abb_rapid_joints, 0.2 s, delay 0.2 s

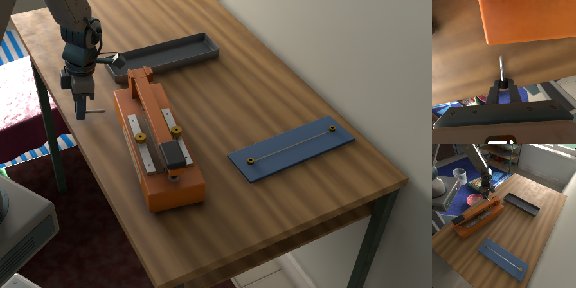R joints 10 29 17 125 -5 32 50, 438 47 23, -9 9 -99, -65 -76 -1, 19. Torso joints 450. Base. Camera -327 -757 909, 64 36 -68, 52 -86 4
MoveAbsJ [9.9,29.3,16.6,125.1,-4.7,31.6,49.6], vmax, fine, tool0;
g_MoveTo 18.5;
Set_torso [450.0];
Set_base [0.0,0.0,0.0];

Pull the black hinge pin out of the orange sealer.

MoveAbsJ [9.0,30.2,16.0,125.6,-5.2,30.0,50.3], vmax, fine, tool0;
g_MoveTo 0.0;
